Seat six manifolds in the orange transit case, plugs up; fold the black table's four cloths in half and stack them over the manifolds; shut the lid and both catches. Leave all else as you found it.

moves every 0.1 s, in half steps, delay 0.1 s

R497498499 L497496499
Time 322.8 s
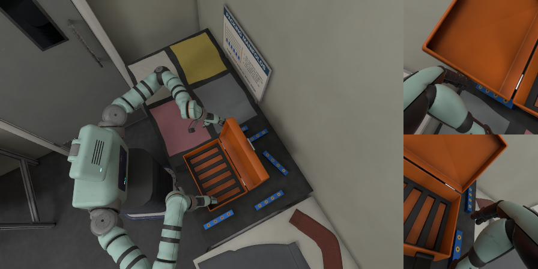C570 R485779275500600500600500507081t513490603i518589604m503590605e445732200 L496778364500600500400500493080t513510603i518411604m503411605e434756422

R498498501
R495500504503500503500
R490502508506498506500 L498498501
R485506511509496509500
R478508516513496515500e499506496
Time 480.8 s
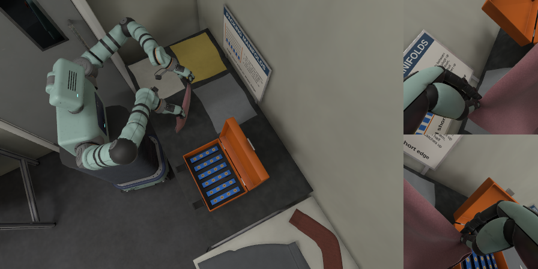C570 R458765372515599497597484484000t515540602i519547605m504544603e420695309 L465765419515599497402516515000t513459602i520453606m504455604e391738482

R534478506501470497500 L488478508502472499500
R529480505501474497500 L487480504499474498500
R527482504501478497500 L489484504499478498500
R521486506501482497500 L491486503502482499500
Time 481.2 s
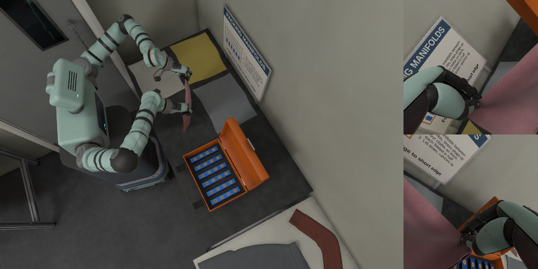C570 R465761373517599501598483505000t515539602i519547605m504544603e421698302 L463761421517599500402517495000t513459602i520453606m504455604e390732481

R515488506501486497500 L492488503502486499500
R509492503500490500500 L494490502500490500500i496520490
R503494501 L496494499
hold
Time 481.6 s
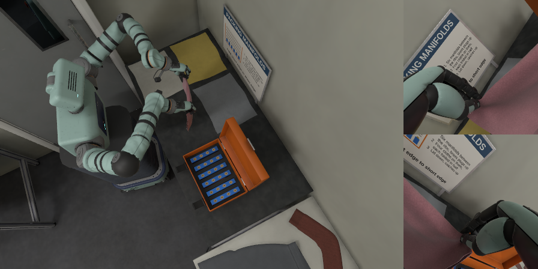C570 R469759374517599502598483514000t515539602i519547605m504544603e422700299 L462759422517599502403517486000t513459602i520453606m504455604e391729480

R497496499502500499500
hold
hold
hold
hold
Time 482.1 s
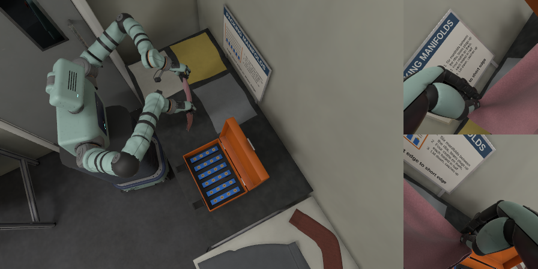C570 R469759374517598503597483514000t515539602i519547605m504544603e422700299 L462759421517599502402517486000t513459602i520453606m504455604e391729480

hold
hold
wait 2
B499497501
B498490503
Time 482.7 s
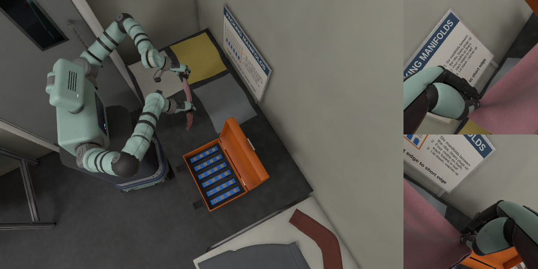C570 R469759374517598503597483514000t515539602i519547605m504544603e421700299 L462759421517599502402517486000t513459602i520453606m504455604e391729480

B497482506
B496475509
B495468511
B494460513
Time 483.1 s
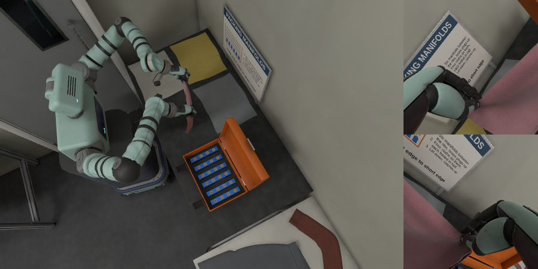C570 R469759369517598503597483516000t515539602i519547605m504544603e423700293 L461759416517599502403517484000t513459602i520453606m504455604e390729473

B493454516
B493449518
B492444519
B491440520
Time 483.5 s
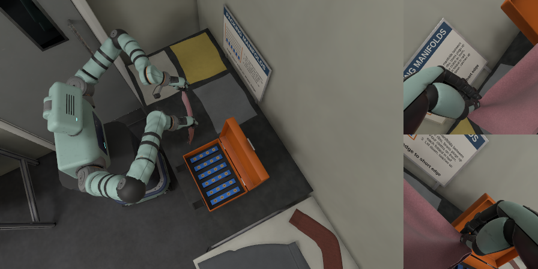C570 R472759354517598504596483521000t515539602i519547605m504544603e429700278 L461759401517599503404517479000t513459602i520453606m504455604e387729456

B491436521
B491434522
B490432523
B490431524
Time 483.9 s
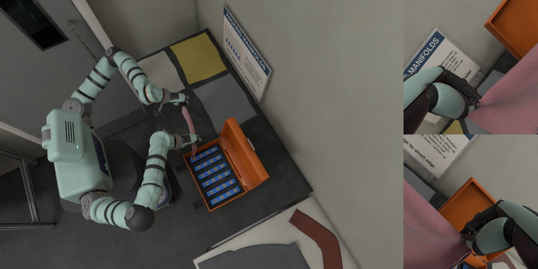C570 R476759335517598505595483527000t515539602i519547605m504544603e438700256 L463759380516599505405517472000t513459602i520453606m504455604e384729431

B490431523
B490432523
B490433523
B491436522
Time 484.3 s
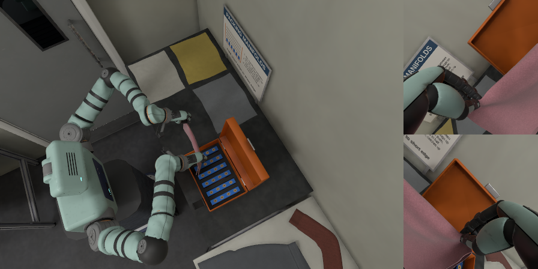C570 R482759314516598506592483534000t515540602i519547605m504544603e450700233 L465759359516599506408517465000t513459602i520453606m504455604e384729404

B491440520
B492444518
B493449517
B493455516
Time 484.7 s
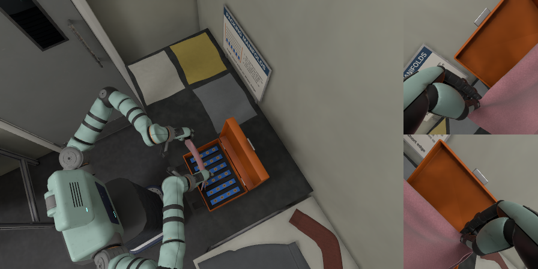C570 R489759297516598508590483540000t515540602i519547605m504544603e462700214 L469759340515599507410517460000t513459602i520453606m504455604e385729380

B494461514
R495496504 B495468511
B496475508
B497482506
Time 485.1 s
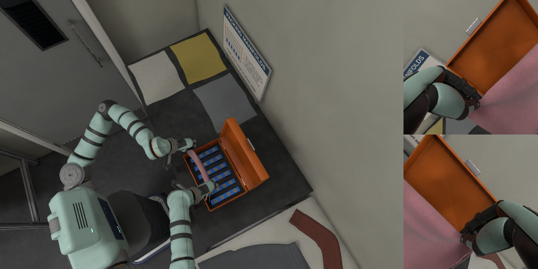C570 R493759287515598508588483543000t515540602i519547605m504544603e470700202 L472759329515599508412517456000t513459602i520453606m504455604e386729365

B498490503
hold
hold
hold
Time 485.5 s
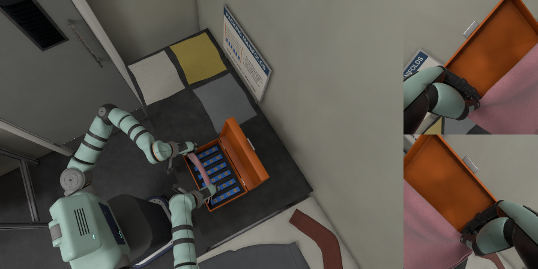C570 R494759284515598508588483544000t515540602i519547605m504544603e473700198 L473759327515599508412517456000t513459602i520453606m504455604e386729360

hold
hold
hold
hold
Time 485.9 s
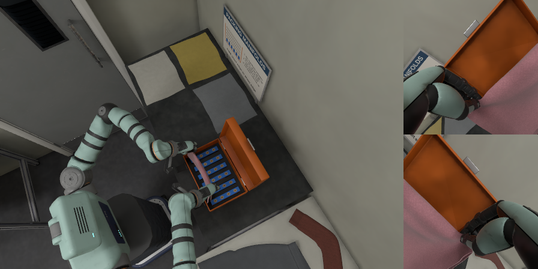C570 R494759285515598508588483544000t515540602i519547605m504544603e472700198 L472759327515599507412517456000t513459602i520453606m504455604e386729360

hold
hold
hold
hold
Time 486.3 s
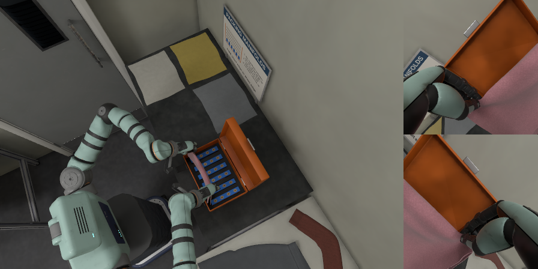C570 R494759285515598508588483544000t515540602i519547605m504544603e472700198 L472759327515599507412517456000t513459602i520453606m504455604e386729360

R499502498 L499502498
R500508500498498501500 L499508498
R501518502 L500518500498498501500
R503524503499498503500 L501526504499498503500
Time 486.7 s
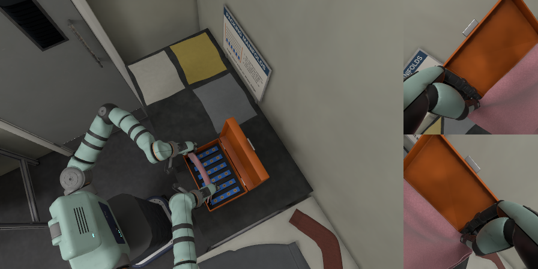C570 R494761285515599507588483545000t515540602i519547605m504544603e473700199 L473761327515599507412517456000t513459602i520453606m504455604e387729360

R503528503497498505500 L501530504499500503500
R500530500 L500530500499500503500
R495530497499500503500 L495528497499498504500
R492526496499500503500 L492524496497498505500
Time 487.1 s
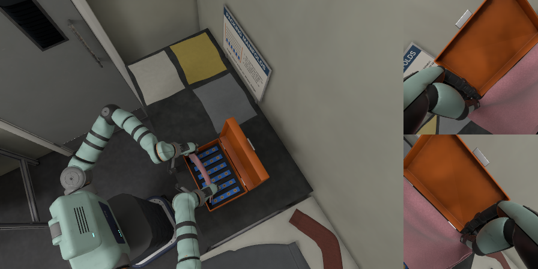C570 R495768285512599506588486546000t514539602i519547605m504544603e475703200 L473768328513599506412514455000t513459602i520453606m504455604e387733361

R490524495499500504500 L490522495497500503500
R489522493497500505500 L487524494499500503500
R489522493497500503500 L489524493499500504500
R490522495497500503500 L492522494497500505500
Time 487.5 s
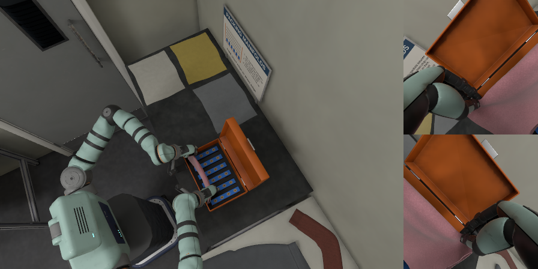C570 R493774285509599504588490546000t515539602i519547605m504544603e476705202 L471774327510599505412511454000t513459602i520453606m504455605e387735361

R495520497499500504500 L495520497497500503500
R500518500499500504500 L497518499499500503500
R504516501497500503500 L503516501499500503500
R508516504 L508514504499500503500
